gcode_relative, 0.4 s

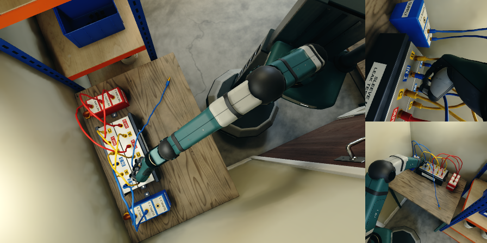R 679 -428 139, 12 -70 -70, 98 19 -2, 0, tips 19 39 104, 18 55 110, 7 44 70. Base. Camera 522 -269 1032, -11 -6 -99, -42 91 -1

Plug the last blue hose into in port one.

G91 G1 X-0.2 Y0.1 Z-0.4 A0.1 B0.0 C-0.2 S0.4
M100 (thumb) 0.2 1.1 0.3
M100 (index) 0.0 -0.9 -0.8
M100 (middle) 0.1 0.3 -2.9
